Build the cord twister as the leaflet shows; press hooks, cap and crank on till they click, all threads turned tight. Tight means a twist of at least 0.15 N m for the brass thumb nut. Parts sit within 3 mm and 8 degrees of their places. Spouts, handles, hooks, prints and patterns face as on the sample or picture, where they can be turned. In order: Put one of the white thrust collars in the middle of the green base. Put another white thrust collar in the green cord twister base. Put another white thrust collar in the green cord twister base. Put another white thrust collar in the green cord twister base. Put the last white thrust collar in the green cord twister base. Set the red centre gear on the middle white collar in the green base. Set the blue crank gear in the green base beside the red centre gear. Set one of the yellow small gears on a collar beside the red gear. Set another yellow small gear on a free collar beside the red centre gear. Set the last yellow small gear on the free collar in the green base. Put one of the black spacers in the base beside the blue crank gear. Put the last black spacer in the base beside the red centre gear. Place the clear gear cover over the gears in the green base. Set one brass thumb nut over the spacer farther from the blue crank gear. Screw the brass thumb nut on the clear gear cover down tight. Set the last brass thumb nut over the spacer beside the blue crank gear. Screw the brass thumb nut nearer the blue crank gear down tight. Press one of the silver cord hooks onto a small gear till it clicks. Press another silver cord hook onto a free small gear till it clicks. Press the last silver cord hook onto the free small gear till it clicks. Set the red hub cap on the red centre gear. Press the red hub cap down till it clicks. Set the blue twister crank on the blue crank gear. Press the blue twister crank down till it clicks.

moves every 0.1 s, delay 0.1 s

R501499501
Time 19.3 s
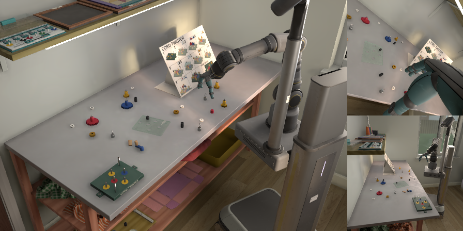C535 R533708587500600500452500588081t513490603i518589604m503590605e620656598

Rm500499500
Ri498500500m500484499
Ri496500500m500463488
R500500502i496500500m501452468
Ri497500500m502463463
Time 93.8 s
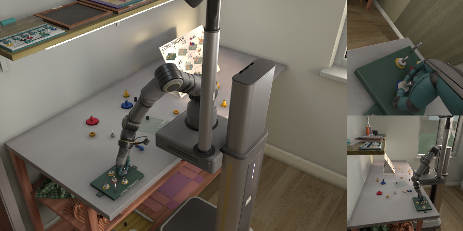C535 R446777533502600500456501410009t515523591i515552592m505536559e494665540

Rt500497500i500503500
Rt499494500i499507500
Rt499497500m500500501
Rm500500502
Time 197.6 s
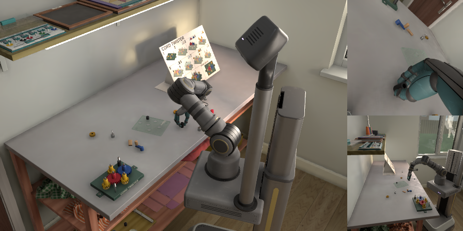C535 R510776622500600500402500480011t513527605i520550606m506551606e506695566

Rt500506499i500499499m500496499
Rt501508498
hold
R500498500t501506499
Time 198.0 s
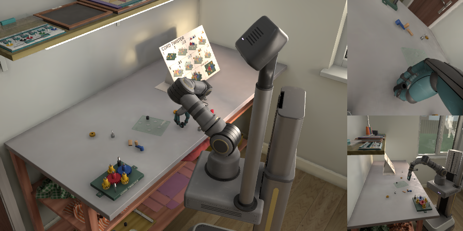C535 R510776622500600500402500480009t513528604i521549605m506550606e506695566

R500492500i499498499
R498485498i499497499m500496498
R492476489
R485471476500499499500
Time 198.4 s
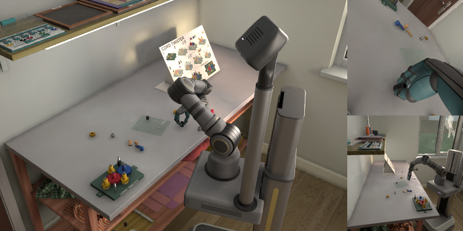C535 R509772621500600500402500480009t513528605i520549605m506550606e506693564

R476473462500497500500e497475454
R469480451500496500500e497477446
R465488445499496500500e499480442
R464492443499496500500e503482441
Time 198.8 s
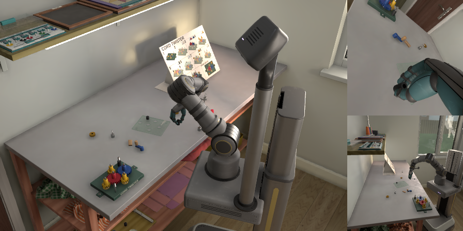C535 R502765609500600501403500478009t513528605i520549605m506550606e505684547

R465493442499496500500e507485441
R465494443500496500500e510488441
R464494442500496500500e513492441
R464494442499496500500e514497443
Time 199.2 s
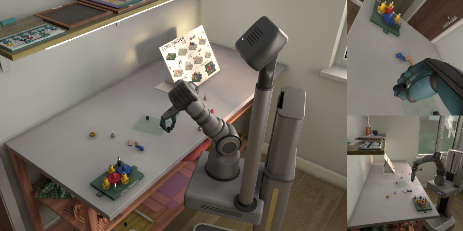C535 R490762589500600501404501474009t513528605i520549605m506550606e508680527

R464494442499496500500e516502444
R464494443499496500500e517506446
R464494443500496500500e520508448
R464494443500496501500i500499500e521510452
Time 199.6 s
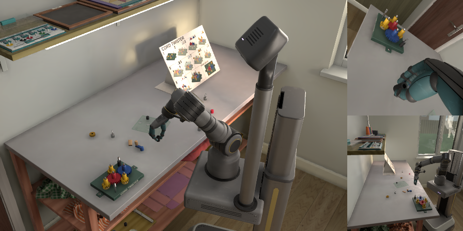C535 R478760570501600500405501470009t513528605i520549605m506550606e514681508

R464494442500496501500e524511456
R464494442499496501500e524512461
R464493443499496500500e523513466
R465493443499496500500
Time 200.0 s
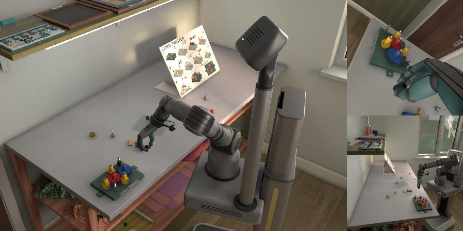C535 R467758550500600501406501465009t513528605i520550605m506550606e522685494

R465494443499496500500
R464494443499496501500
R464494443500496501500
R464494444500496501500e509513485
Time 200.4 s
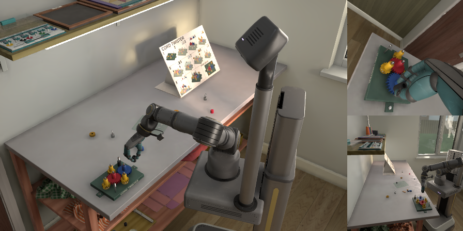C535 R455756530501600500408501461009t513528605i520550605m506550606e528689487

R465496444500496500500e504514486
R466498447499496500500e500514489
R473504457
R481508471499498501500
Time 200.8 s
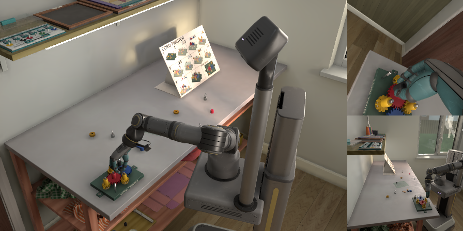C535 R442755510501600500410501457009t513528605i520550605m506550606e529694483

R490508485
hold
hold
hold
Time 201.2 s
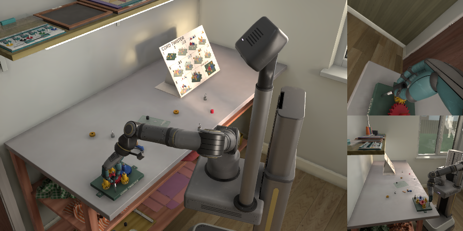C535 R440757505500600500410500456009t513528605i520550605m506550606e529695482

hold
hold
R500499502
R500499503
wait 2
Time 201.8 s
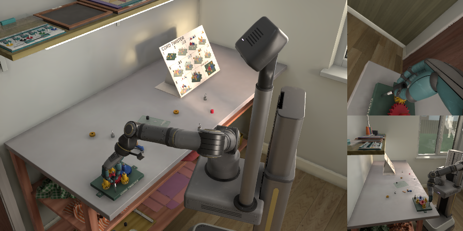C535 R440757506500600500410500456009t513528605i520550605m506550606e528695482

hold
R502502501
R503504501
R503507501
R502508501
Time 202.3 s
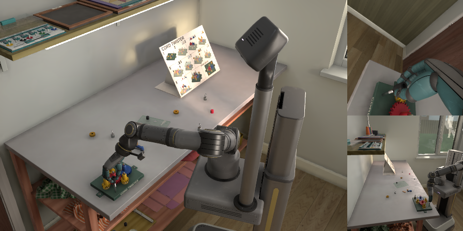C535 R441759506500600500410500456009t513528605i520550605m506550606e529695482

R501509502
R501510502
R501514502
R500518501
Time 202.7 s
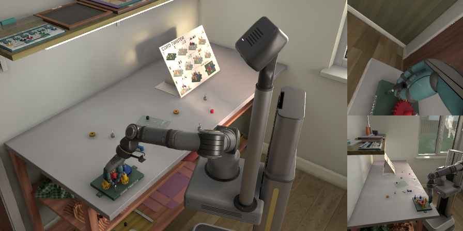C535 R441762506500600500410500456009t513528605i520550605m506550606e528696482

R500521501e494509496
R500522501
R500520501
R500517501
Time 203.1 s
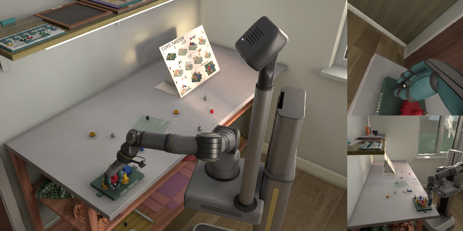C535 R441769506500600500410500456009t513528605i520550605m506550606e526698481

R500510501500500501500
hold
hold
hold
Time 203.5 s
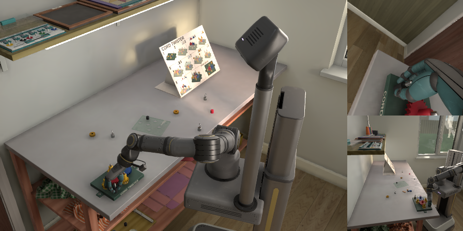C535 R441772506499600500410499456009t513528605i520550605m506550606e525699481

R500500501
hold
Rt500503499i500499500m500498499
Rt500499500i500499500m500499500
Ri500501500m500501500
Rt500498500i500502500m500502500
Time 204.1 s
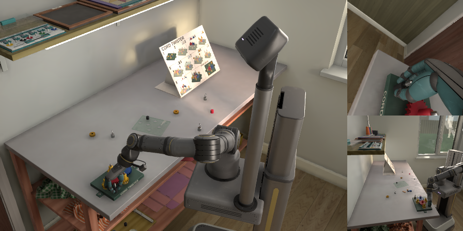C535 R441772506499600500410499456011t513527605i521550605m506551606e525699481

Rt500498500i500503500m500503500
Rt500497500i500504500m500503500
Rt500492500i500508500m500508500
Rt500493500
Rt500495500m499505500
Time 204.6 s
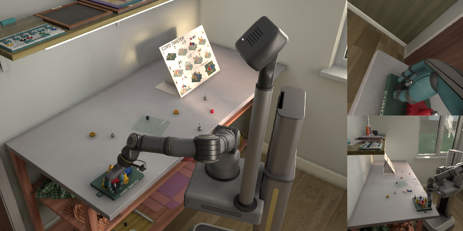C535 R441772506499600500410499456022t513522605i521556605m506556606e525699481

Ri499502500
hold
Rt500500499
R500494501
R500484501500501500500
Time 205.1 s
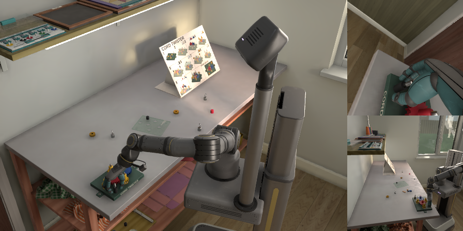C535 R441772506499600500410499456028t513519605i520559606m505560606e525699481

R501471504500506500500
R502460511500513500500e517490499
R505461525500519500500e515492499
R508471542500522500500e508495500
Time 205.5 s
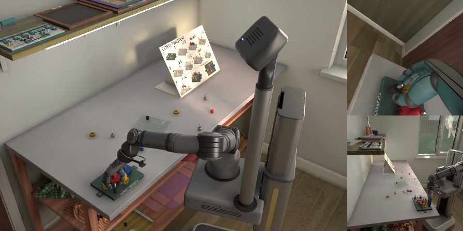C535 R441762508499600500407499464028t513519604i520559606m505560606e530696481

R511484557499524500500e498497503
R513493566499524499500
R514497569500524499500
R514499570500523499500
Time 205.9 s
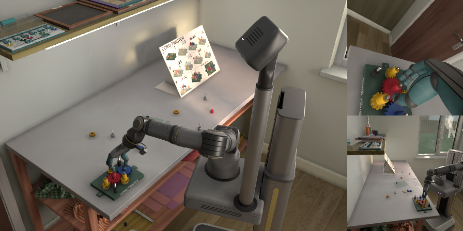C535 R445757529500600499400500493028t513519604i520559606m505560606e528694483

R514500570501523500500e477500512
R514500571500523500500e473501515
R513500570501523500500e471503517
R514500570500523500500e469502521
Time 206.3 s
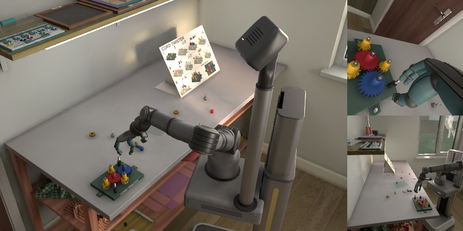C535 R449757549500600499401500517028t513519604i520559606m505560606e520694488

R514500570501523500500e469502524
R514500570500523500500e468502528
R513500570500523499500e468503531
R513500570500522499500e469505534
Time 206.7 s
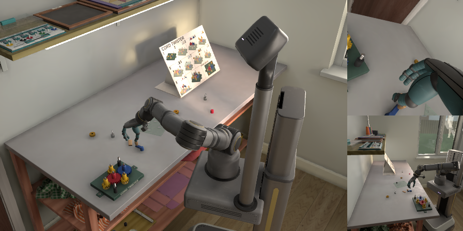C535 R453757573500600500409500542028t513519604i520559606m505560606e509695497

R514500570501523500500e470507536
R514500570501523500500e472508538
R514500570501523500500e473510541
R514500570500523500500e474512544
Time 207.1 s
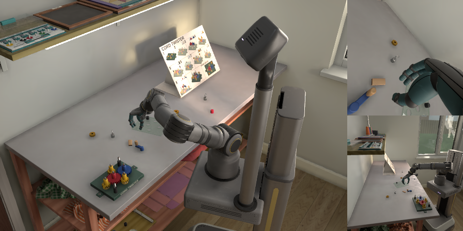C535 R458757596500600500424500565028t513519604i520559606m505560606e499697509

R514500570500523500500e477514546
R514500569501523500500e479517548
R514505568501522500500e483520548
R513512565501521500500e485524549
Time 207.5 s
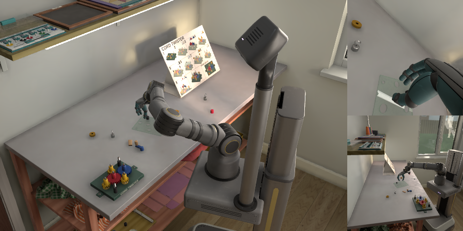C535 R463757622500600499446501584028t513519604i520559606m505560606e491702525

R511521554501517500500
R507526535501511500500
R503524517501506500500
R501515505
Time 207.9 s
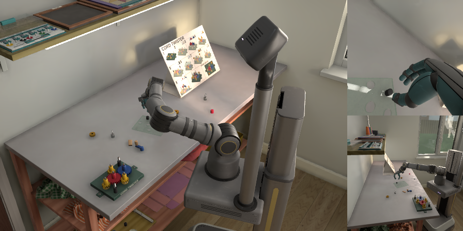C535 R465764636501600500460501592028t513519604i520559606m505560606e488709537

hold
R500501500
hold
hold
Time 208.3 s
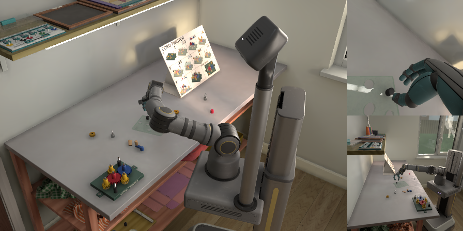C535 R465766637501600500461500592028t513519604i520559606m505560606e488710537

hold
hold
R500500499
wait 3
R499505500499500501500
R499512500
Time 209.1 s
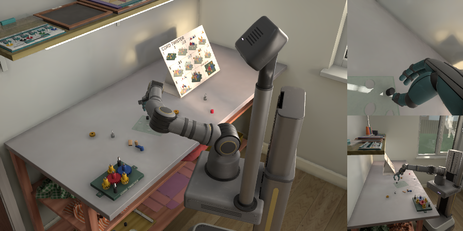C535 R465767637500600500461500592028t513519604i520559606m505560606e488710537

R500520500
R500525500e497511502
R500523500
R500518500
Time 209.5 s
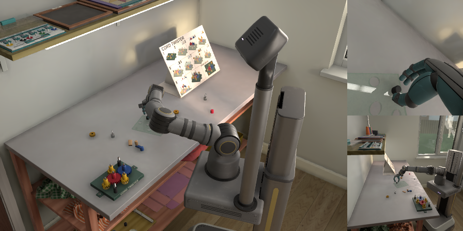C535 R465774637500600499461500592028t513519604i520559606m505560606e487712537

R500510500
hold
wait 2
Rt500504501i500494500m500495500
Rt500504500
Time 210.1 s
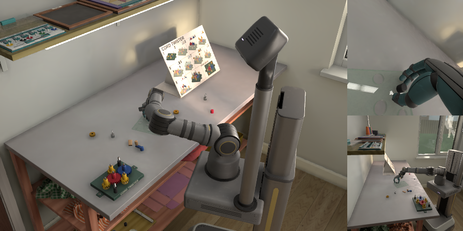C535 R465776637500600500461500592028t513519604i520559605m505559605e487713538

Rt500504500i500494500m500495500
Rt500505500i500494500m500495500
Ri500494500m500495500
Rt500504500i500493500m500495500
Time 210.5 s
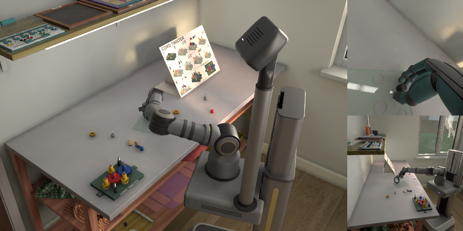C535 R465776637500600500461500592017t513524605i520553606m505553606e487713538

Rt500505500i500498499m500494500
Rt500501500m500494500
Rt500504499i499495499m500498499
Rt501509497i499493498m500496497
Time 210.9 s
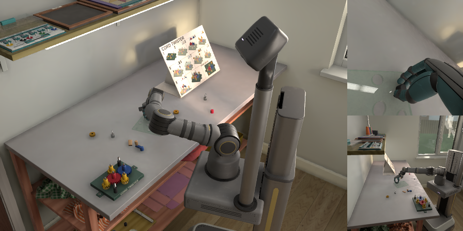C535 R465776637500600500461500592011t513526605i520550605m505549606e487713538

Rt501511496
Rt501512496i499494498m500494497
Rt500512496
Rt500513496i499494498m500493497
R500497501t501514496i499494498m499492497
R500489501
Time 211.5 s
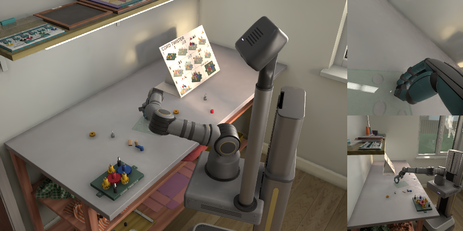C535 R465776637500600499461500592007t513528604i520546605m506549605e487713538

R499477498500496500500t501516495i498493498
R497463492500490500500t501517494i498493497m500491496
R493460478500484500500e508475484
R487466462500481500500e509476471
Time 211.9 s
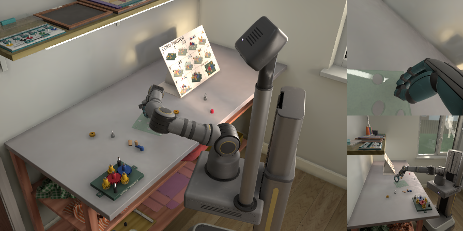C535 R464767634500600500453500588007t513527605i519545605m505549605e489707536

R481477447500480500500e510479461
R478486440500480500500e512481456
R478490437499480500500e514484456
R478492437499480500500e516486458
